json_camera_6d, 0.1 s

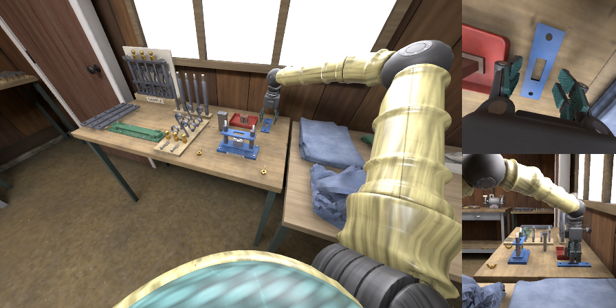R 223 -208 925, 0 74 67, 95 21 -24, 68. Base. Head -21 42. Camera 514, 0 -74 -67
{"arm": {"position": [0.223, -0.208, 0.925], "rotation": [0.321, -0.635, 0.702, 0.947, 0.214, -0.239], "gripper": 0.068}, "base": [0.000, 0.000, 0.000], "head": [-0.375, 0.739]}

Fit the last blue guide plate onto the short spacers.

{"arm": {"position": [0.222, -0.200, 0.933], "rotation": [0.320, -0.635, 0.703, 0.947, 0.214, -0.239], "gripper": 0.068}, "base": [0.000, 0.000, 0.000], "head": [-0.374, 0.739]}
